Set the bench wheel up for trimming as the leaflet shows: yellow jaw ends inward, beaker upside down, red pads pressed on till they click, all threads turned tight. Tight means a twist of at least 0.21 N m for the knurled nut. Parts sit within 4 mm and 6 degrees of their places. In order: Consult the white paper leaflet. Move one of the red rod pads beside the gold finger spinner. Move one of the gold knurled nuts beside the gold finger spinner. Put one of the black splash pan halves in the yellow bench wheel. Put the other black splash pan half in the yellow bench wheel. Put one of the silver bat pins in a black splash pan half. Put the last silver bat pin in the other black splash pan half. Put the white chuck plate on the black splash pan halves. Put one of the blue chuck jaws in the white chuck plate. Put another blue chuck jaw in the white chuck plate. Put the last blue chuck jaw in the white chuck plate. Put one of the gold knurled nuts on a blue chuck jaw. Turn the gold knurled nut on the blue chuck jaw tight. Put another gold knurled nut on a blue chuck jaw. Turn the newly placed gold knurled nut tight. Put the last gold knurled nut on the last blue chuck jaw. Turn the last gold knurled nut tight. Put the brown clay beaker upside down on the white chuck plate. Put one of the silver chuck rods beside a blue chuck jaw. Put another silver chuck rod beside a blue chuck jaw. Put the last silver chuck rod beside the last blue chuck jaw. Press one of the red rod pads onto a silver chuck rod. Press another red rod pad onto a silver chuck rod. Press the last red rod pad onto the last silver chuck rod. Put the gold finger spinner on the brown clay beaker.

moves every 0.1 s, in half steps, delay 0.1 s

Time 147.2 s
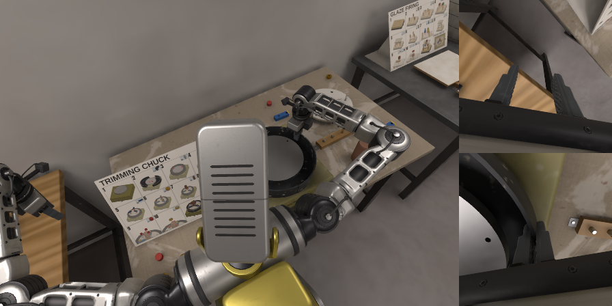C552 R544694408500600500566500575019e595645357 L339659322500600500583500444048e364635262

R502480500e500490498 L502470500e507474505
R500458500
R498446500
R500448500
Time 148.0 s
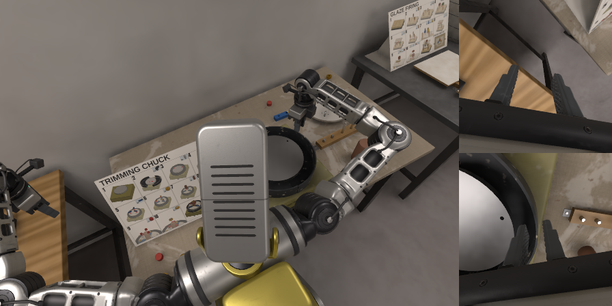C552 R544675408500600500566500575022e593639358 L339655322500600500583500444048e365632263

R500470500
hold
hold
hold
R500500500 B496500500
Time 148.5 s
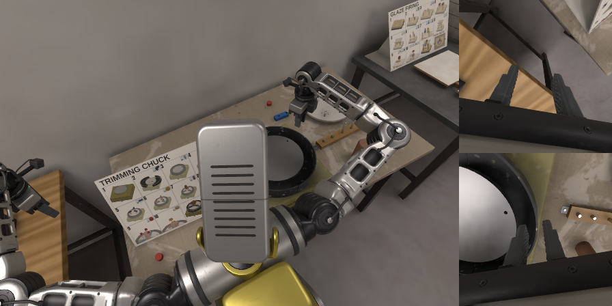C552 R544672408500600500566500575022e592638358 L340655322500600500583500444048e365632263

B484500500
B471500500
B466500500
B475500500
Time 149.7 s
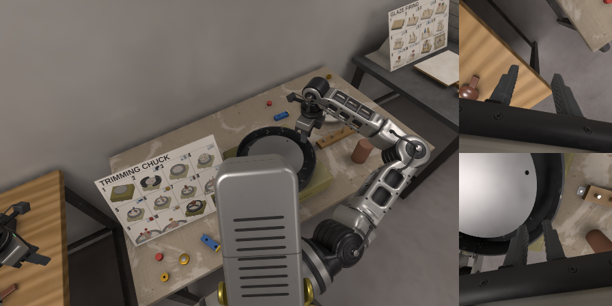C552 R544672386500600500558500581022e597638341 L350655280500600500588500452048e381632223

L500500498 B443497545
B438497549
L500498498 B435497552
B432497555
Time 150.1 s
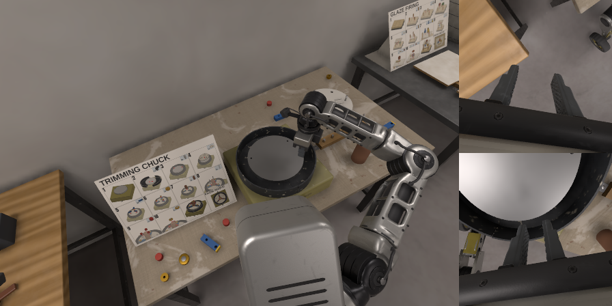C552 R539671369500600500546500589022e598637333 L362655236500600500594500465048e401632184

B430496557
R500500500 B428496558
B428496558
B428496557
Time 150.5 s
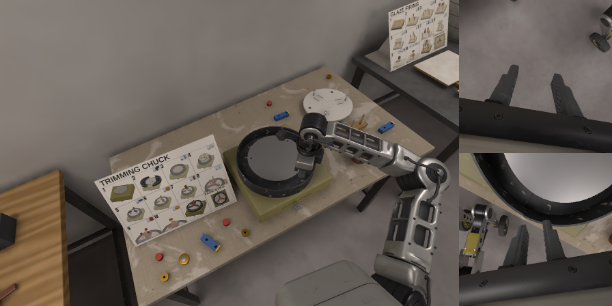C552 R536671348500600500530500595022e601637323 L384655187500600500598500482048e432632143

B430496556
B433497554
B436497551
B440498547
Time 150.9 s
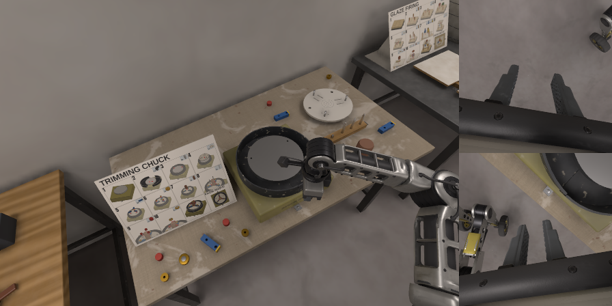C552 R537671328500600500515500599022e605637314 L413655145500600500600500498048e468632109

B446498543
B452498539
R500502500 B458498534
L500500502 B465499528
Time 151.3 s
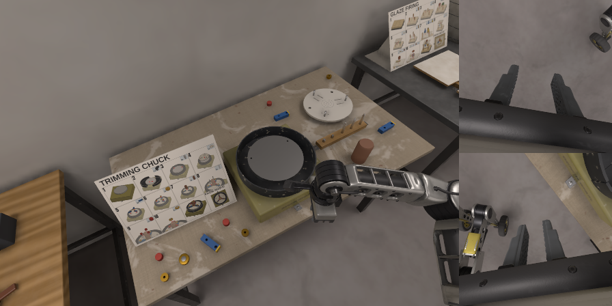C552 R540672314500600500503500600022e609637308 L439655117500600500600500510048e497632088

B473500522
B481500516
R500500502 L498500502 B489500509
B496500502
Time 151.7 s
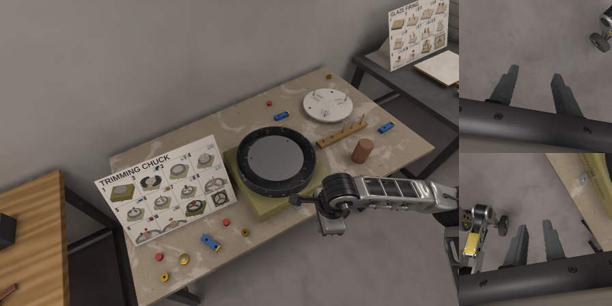C552 R542671308500600500498500600022e611638305 L450655107500600500599500515048e510632080

B500500495
B501500488
B500500480
B499500473
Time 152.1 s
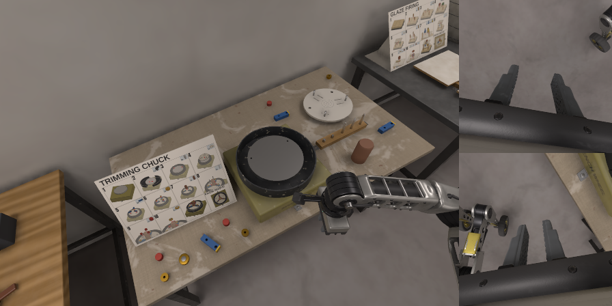C552 R546672310500600500501500600022e615638304 L448655112500600500599500512048e506632083

R502500502 L498500502 B499500466
B500500460
B500500454
R500500500500502500500 L500500502 B500500448
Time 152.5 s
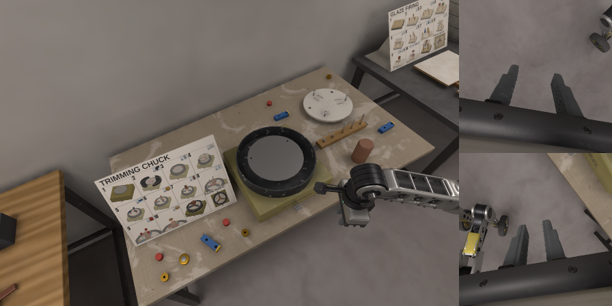C552 R562672315500600500512500599022e630638301 L441655129500600500600500500048e496632094

R502500500 B500500442
B500500436
B500500432
L500500500 B500500428
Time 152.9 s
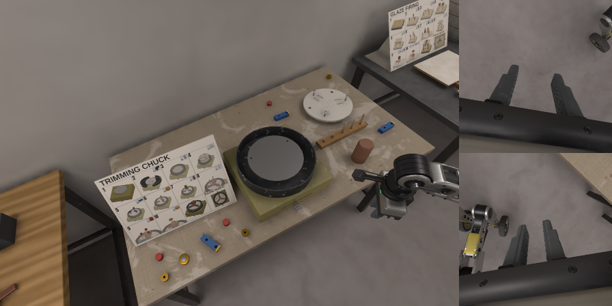C552 R589672318500600500532500595022e653638292 L435655159500600500598500482048e483632114

B500500424
B500500420
R502500500 B500500418
L500500502500502500500 B500500416
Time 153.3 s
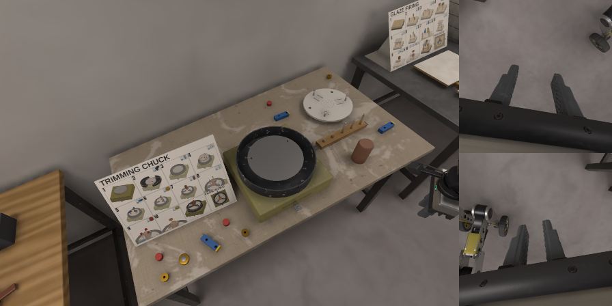C552 R622672316500600500553500585022e678638275 L435655196500600500591500459048e471632142

B500500415
B500500414
B500500414
B500500415
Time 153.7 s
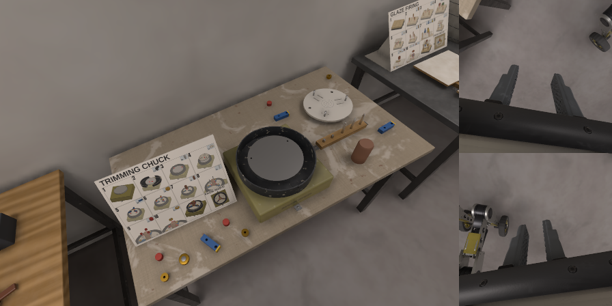C552 R657672304500600500572500569022e701638251 L446655236500600500577500437048e467631174

B500500416
B500500418
B500500420
B500500423
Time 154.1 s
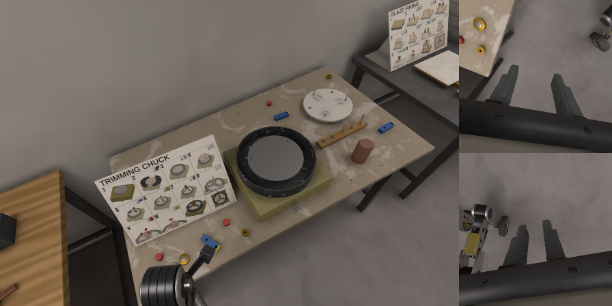C552 R686672285500600500587500549022e716638222 L465655270500600500560500420048e470631205

L500500498 B500500427
B500500431
B500500435
B500500440
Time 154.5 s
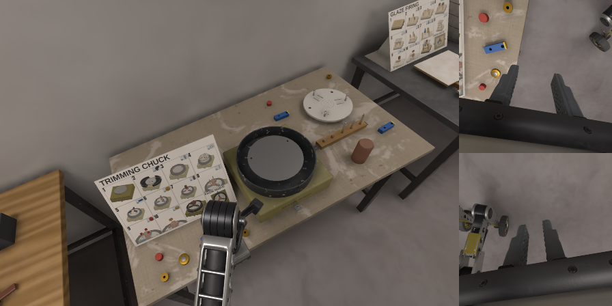C552 R706672263500600500595500530022e722638196 L487655295500600500542500409048e479632230

R498500500 B500500446
R498500502 L498500500 B500500452
B500500458
B500500465
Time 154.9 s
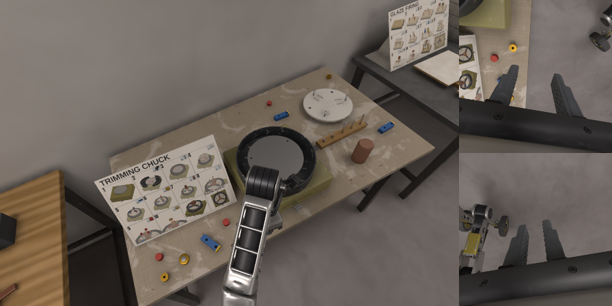C552 R718672246500600500599500516022e724638177 L505655309500600500528500404048e488632247

L500500498500498500500 B500500472
L498500498 B500500479
B500500486
R498500502 B500500493
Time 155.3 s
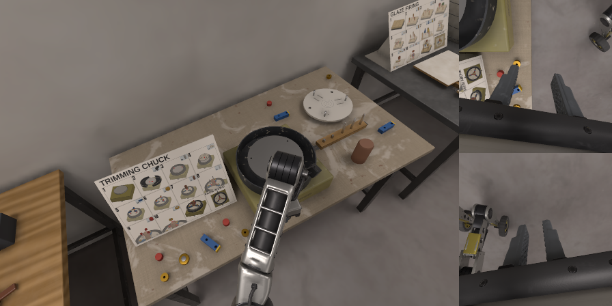C552 R722672238500600500600500509022e724638169 L514655315500600500522500403048e493632253

B503500501
R498500502500498500500 B509500509
B519500517
R500500502500500500500 B528501525
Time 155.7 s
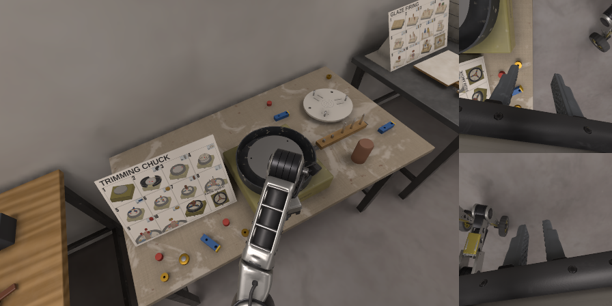C552 R722671244500600500599500512022e725638175 L512655316500600500524500403048e492632255

L498502500 B537501533
B545502541
B552502547
R498502502 B557503552
